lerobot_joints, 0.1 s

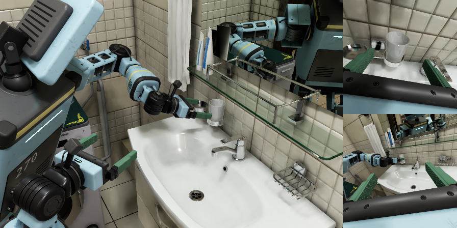R joints 58 17 -3 137 -96 77 -5, 399 -76 1183, 26 96 -7, 96 -26 -3, 110. L joints 86 84 -81 128 1 -80 -79, 499 509 983, 75 58 -32, 61 -79 -1, 110. Torso joints 425. Camera 718 -656 1656, -25 82 -51, 96 28 0
{"right_j1.pos": 58.3, "right_j2.pos": 16.9, "right_j3.pos": -2.9, "right_j4.pos": 137.3, "right_j5.pos": -96.3, "right_j6.pos": 77.4, "right_j7.pos": -4.5, "right_grip.pos": 100, "left_j1.pos": 85.6, "left_j2.pos": 84.1, "left_j3.pos": -81.4, "left_j4.pos": 128.3, "left_j5.pos": 1.4, "left_j6.pos": -79.8, "left_j7.pos": -78.8, "left_grip.pos": 100, "t1.pos": 424.7}

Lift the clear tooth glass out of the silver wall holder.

{"right_j1.pos": 58.3, "right_j2.pos": 16.9, "right_j3.pos": -2.9, "right_j4.pos": 137.3, "right_j5.pos": -96.3, "right_j6.pos": 77.4, "right_j7.pos": -4.5, "right_grip.pos": 100, "left_j1.pos": 85.6, "left_j2.pos": 84.2, "left_j3.pos": -81.4, "left_j4.pos": 128.1, "left_j5.pos": 1.4, "left_j6.pos": -79.5, "left_j7.pos": -78.9, "left_grip.pos": 96, "t1.pos": 424.7}
